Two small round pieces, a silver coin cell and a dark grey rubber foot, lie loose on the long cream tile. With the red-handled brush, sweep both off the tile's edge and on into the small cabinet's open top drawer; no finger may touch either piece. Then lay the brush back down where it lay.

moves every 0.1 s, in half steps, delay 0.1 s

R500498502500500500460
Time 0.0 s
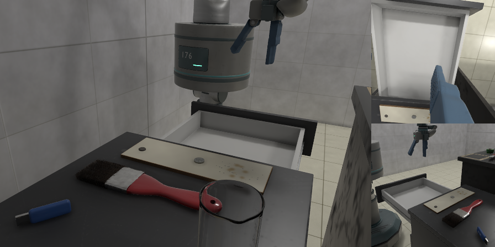C522 R557532451500600500581500441090e544391507

R493498493498504500460
R486496479498508500460
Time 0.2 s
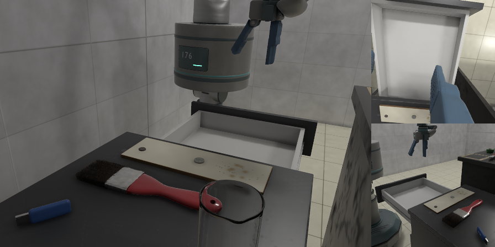C522 R557532450500600500580500440066e543391506

R469498455496516500471
R455500430494528499500
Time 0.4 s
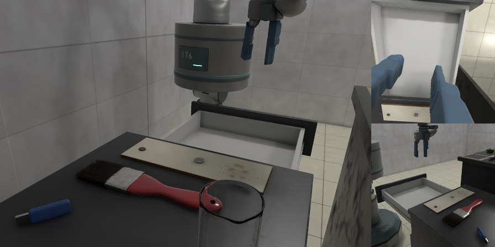C522 R554532446500600499577499436048e542393505

R443500411492536499500
R433498400490542501500
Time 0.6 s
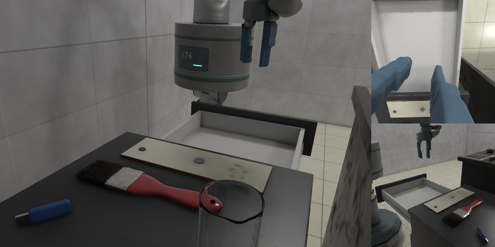C522 R549532439500600497570498429037e540394503

R431498394488548501500
R431498393488550501500
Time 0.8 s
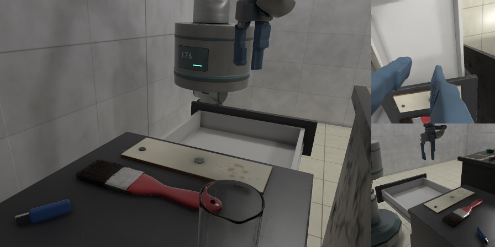C522 R542532428499600494558495418037e536398498

R431498393486552501500
R431498393484552502500
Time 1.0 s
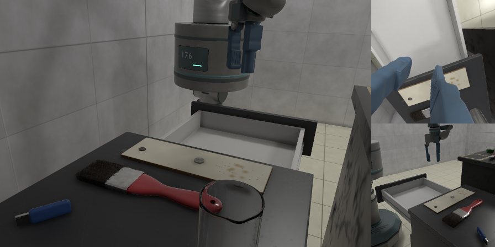C522 R532532413497599489537491407037e531406492

R431498393484552500500
R429498393482552500500
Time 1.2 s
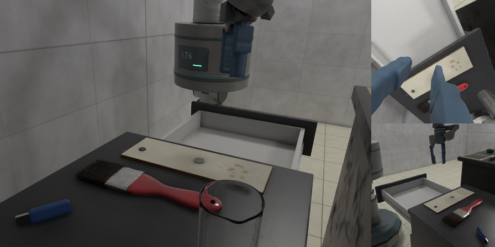C522 R525532401494599485518486403037e528412487

R428498391480550500500
R430496391480548498500
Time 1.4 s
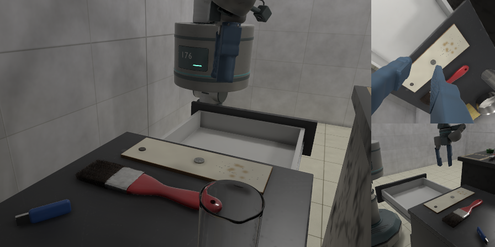C522 R519532392492598482504482402037e526415485

R430496391478544498500
R430498391474540499500
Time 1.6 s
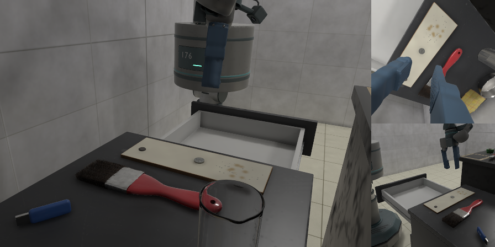C522 R509532377489596475483474405037e522428479

R435498400472534499500
R444496409474526499500
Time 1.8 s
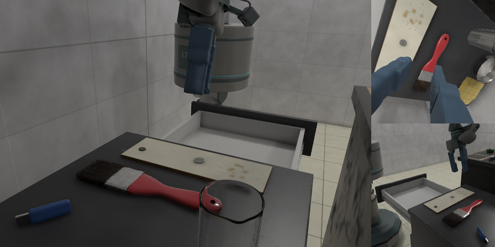C522 R502533366485594468470465411037e519437476

R454494428480516500500
R469496449
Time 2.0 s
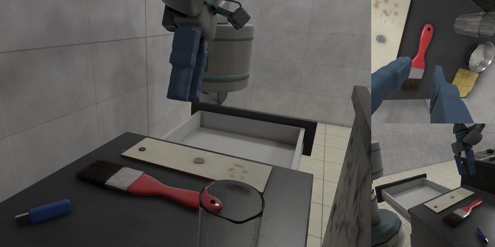C522 R496533358484592463464460416037e517447473

R483496472494502501500
hold
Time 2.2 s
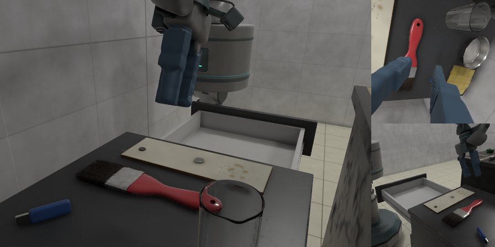C522 R494532355483591462464459416037e516452472

hold
R500494504
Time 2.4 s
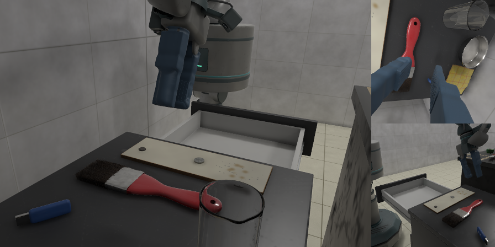C522 R494532354483591462463458417037e516456472

hold
hold
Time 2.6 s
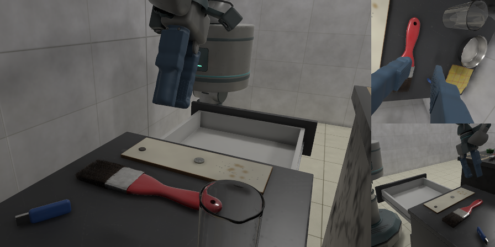C522 R494532354483591461464458417037e516456472

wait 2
R501498506
R501506506e500524498
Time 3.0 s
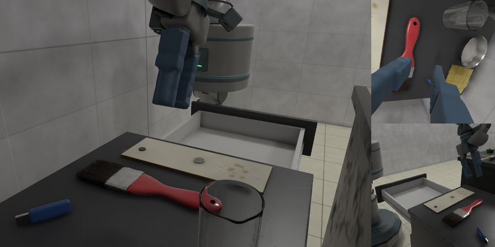C522 R494532354483591461464458417037e516456472

R501518506e500538498
R501532506e500550498
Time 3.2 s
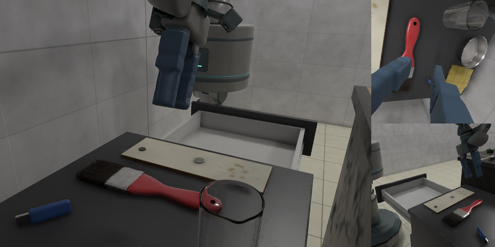C522 R494533354483591461464457417037e516457472

R501540506e498560498
R498548504e498566498
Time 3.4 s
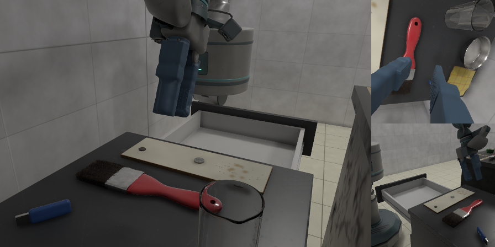C522 R494537354483591461464458417037e516461472

R499550506e498564498
R499544506e498560498
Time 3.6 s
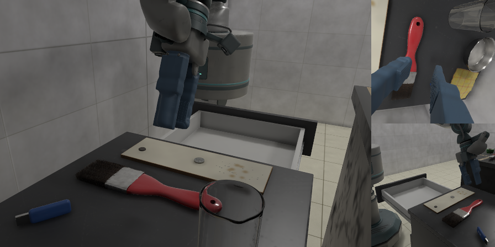C522 R494544354483591461464458417037e516469472

R501540506e500560498
R500538504e500558498
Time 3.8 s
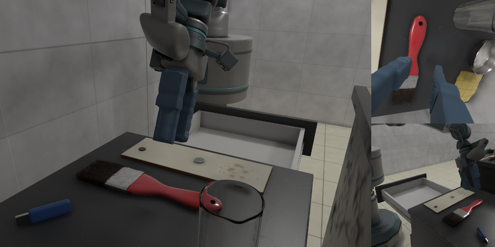C522 R494548354483591461464458417037e516471472

R500534504e500552498
R501526506e500544500
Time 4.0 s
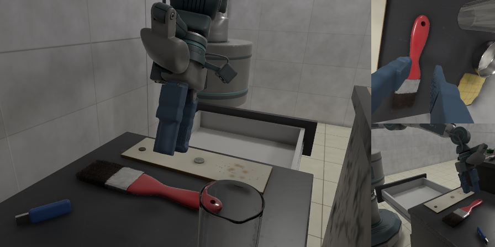C522 R494553354483591461464458417037e516476472

R501532506e500550500
R501538506e498556500
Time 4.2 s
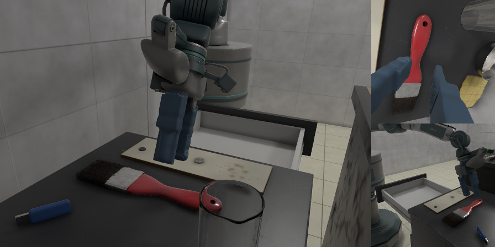C522 R494556354483591461464458417037e516480472

R501540506e498558498
R499534506e498554500
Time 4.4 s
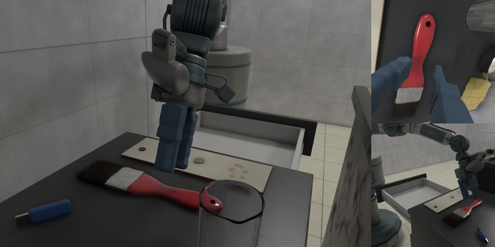C522 R494562354483591461464458417037e516487472

R498522504e498546500
R500508504
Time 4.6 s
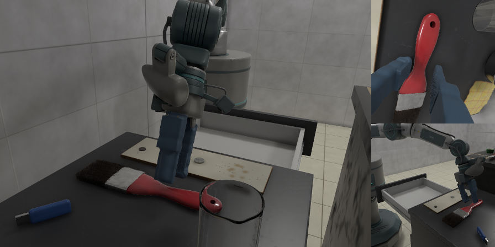C522 R494566354483591461464458417037e516491472

hold
R501496506
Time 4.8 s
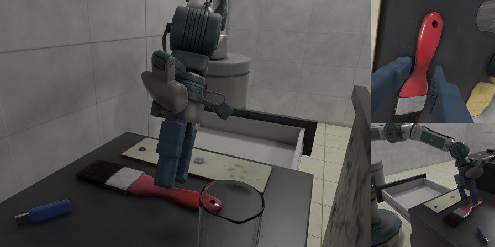C522 R494567354483591461464458417037e516491472

hold
hold
